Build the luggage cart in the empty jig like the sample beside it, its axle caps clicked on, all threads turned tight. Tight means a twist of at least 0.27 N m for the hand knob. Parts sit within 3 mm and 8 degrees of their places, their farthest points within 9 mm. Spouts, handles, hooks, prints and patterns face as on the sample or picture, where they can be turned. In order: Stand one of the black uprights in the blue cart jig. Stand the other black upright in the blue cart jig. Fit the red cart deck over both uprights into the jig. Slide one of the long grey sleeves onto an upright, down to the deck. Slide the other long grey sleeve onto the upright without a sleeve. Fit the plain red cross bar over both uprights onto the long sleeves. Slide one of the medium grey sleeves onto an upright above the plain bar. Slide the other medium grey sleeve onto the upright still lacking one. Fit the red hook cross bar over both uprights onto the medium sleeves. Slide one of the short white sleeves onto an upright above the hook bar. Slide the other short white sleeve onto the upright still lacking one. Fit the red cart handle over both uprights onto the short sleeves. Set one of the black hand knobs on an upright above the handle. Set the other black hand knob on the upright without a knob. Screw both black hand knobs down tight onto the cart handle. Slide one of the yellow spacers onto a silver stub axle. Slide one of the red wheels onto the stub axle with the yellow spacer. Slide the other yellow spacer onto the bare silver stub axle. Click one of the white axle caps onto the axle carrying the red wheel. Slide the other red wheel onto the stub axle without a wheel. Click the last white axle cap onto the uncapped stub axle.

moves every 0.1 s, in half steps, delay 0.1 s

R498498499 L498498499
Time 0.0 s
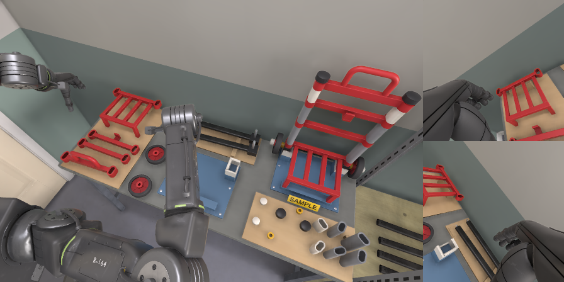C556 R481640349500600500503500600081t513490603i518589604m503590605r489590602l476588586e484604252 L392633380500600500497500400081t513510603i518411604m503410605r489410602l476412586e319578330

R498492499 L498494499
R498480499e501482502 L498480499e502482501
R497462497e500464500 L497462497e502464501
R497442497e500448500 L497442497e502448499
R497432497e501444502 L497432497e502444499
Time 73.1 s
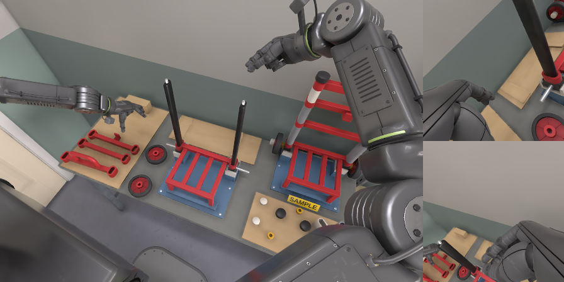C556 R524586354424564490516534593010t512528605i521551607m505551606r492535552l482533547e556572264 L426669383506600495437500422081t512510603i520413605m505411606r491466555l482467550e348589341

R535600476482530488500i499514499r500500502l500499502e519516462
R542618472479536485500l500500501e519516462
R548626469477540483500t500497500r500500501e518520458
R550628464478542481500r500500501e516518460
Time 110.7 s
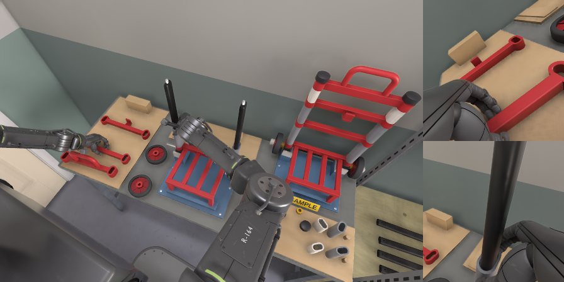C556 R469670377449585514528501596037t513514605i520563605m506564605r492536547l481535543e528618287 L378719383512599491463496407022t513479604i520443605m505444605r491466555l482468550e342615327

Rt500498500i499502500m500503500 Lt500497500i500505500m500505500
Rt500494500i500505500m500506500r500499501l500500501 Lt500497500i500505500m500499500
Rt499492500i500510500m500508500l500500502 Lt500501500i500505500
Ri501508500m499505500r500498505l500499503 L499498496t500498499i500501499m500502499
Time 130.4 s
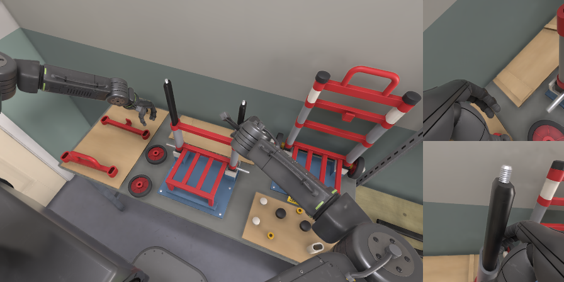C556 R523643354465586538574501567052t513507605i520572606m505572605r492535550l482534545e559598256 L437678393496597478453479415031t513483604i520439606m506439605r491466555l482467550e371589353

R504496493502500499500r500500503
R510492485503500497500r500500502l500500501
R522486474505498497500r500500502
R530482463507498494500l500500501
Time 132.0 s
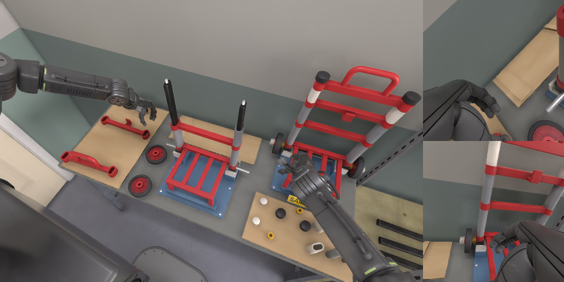C556 R565663330471587539577497564054t513506605i520573606m505572605r492534556l482533550e564597228 L437678393496597478453479415031t513483604i520439606m506439605r491466555l482467550e371590353

R616560430509512496500
R616558430511514495500
R616554428512514497500
R615554426512516497500
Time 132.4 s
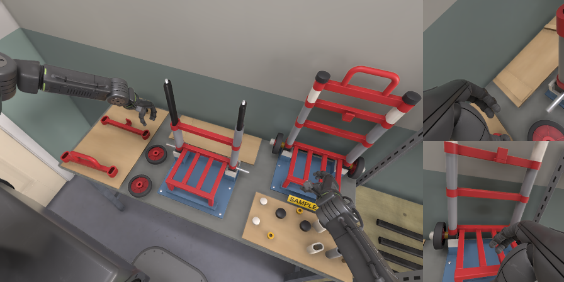C556 R584673320475585546581492559054t513506605i520573606m505572605r492534556l482533550e563600222 L437678393496597478453479415031t513483604i520439606m506439605r491466555l482467550e371590353

R614552422514516496500
R609552418514518496500
R602552409512520499500
R591552397508524500500
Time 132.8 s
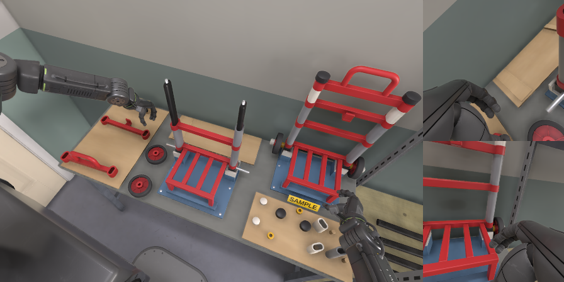C556 R600680309480582553585487552054t513506605i520573606m505572605r492534556l482533550e561605219 L437678393496597478453479415031t513483604i520439606m506439605r491466555l482467550e371590353

R572548388505528503500
R545544381502530506500
R515536378498532509500
R489530379495532512500
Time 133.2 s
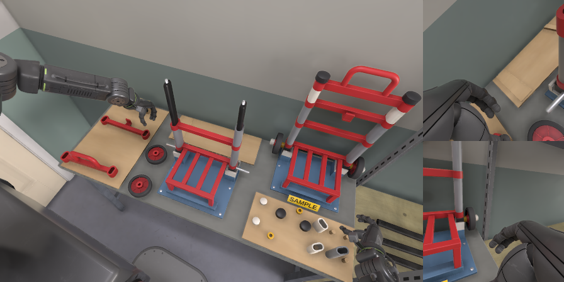C556 R612689289487580558593489536054t513506605i520573606m505572605r492534556l482533550e556614210 L437678393496597478453479415031t513483604i520439606m506439605r491466555l482467550e371590353

R474524387492530510500
R468524401492526510500
R472524425494522508500
R478526454496516507500
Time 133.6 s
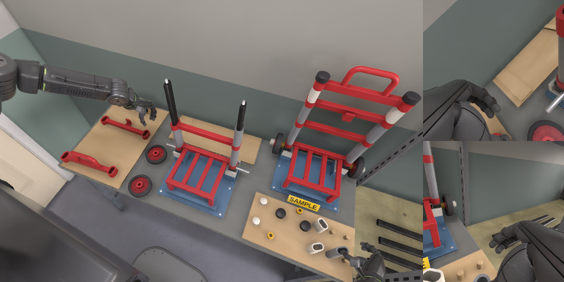C556 R608693273490582557597496522054t513506605i520573606m505572605r492534556l482533550e550615197 L437678393496597478453479415031t513483604i520439606m506439605r491466555l482467550e371590353

R486520479
R492512492499504502500
R495504497
hold
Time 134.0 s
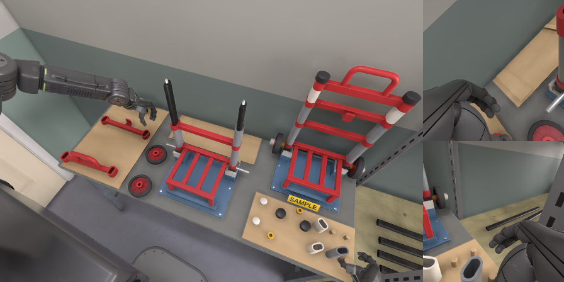C556 R607696270491582556598498518054t513506605i520573606m505572605r492534556l482533550e548617196 L437678393496597478453479415031t513483604i520439606m506439605r491466555l482467550e371590353

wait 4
R496498501
hold
hold
hold
R497504503
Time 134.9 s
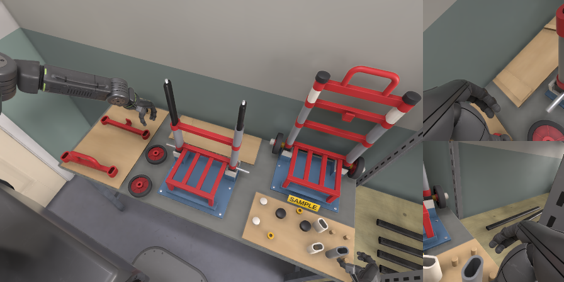C556 R606696271491582556598498518054t513506605i520573606m505572605r492534556l482533550e548617196 L437678393496597478453479415031t513483604i520439606m506439605r491466555l482467550e371590353

R496512507
R494522516
R495528520
R493530520
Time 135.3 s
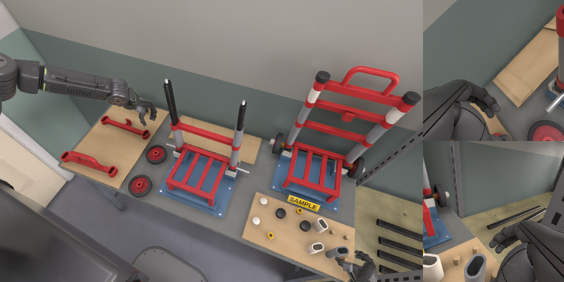C556 R606698272491582556598498518054t513506605i520573606m505572605r492534556l482533550e548619197 L437678393496597478453479415031t513483604i520439606m506439605r491466555l482467550e371590353

R495530520
R494524516
R495518514500500500500
hold
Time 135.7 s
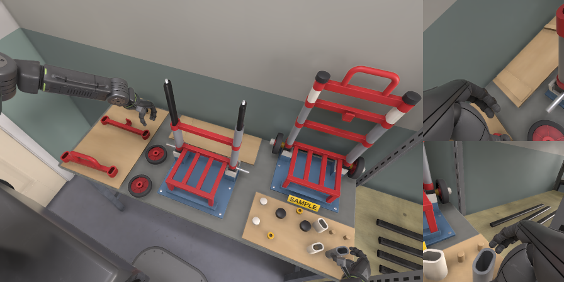C556 R605704276491582556598498518054t513506605i520573606m505572605r492534556l482533550e547624201 L437678393496597478453479415031t513483604i520439606m506439605r491466555l482467550e371590353

hold
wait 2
R498500499t500505500i500497500m500495500
hold
R498502501m500495500
